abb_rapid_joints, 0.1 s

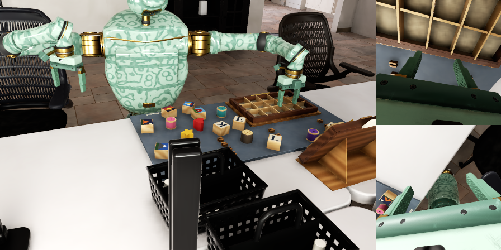R joints 123 74 -76 133 -120 135 -137, 397 -303 195, 1 -1 -100, -51 -86 0, 110. L joints 115 98 -92 98 129 -116 51, 413 583 91, 0 -1 -100, -22 98 -1, 66. Torso joints 143. Base. Camera 1599 -49 681, -86 15 -49, 15 99 3
T_ROB_R: MoveAbsJ [122.6,73.8,-76.4,133.2,-119.6,135.3,-136.9], vmax, fine, tool0;
T_ROB_R: g_MoveTo 110.0;
T_ROB_L: MoveAbsJ [115.3,97.6,-91.6,97.5,128.8,-115.9,51.1], vmax, fine, tool0;
T_ROB_L: g_MoveTo 65.7;
Set_torso [143.5];
Set_base [0.0,0.0,0.0];

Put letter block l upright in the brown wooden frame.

T_ROB_R: MoveAbsJ [122.5,73.8,-76.4,133.1,-119.6,135.2,-136.9], vmax, fine, tool0;
T_ROB_L: MoveAbsJ [113.2,87.6,-90.4,93.7,128.5,-114.1,56.3], vmax, fine, tool0;
Set_base [0.1,-0.2,0.0];
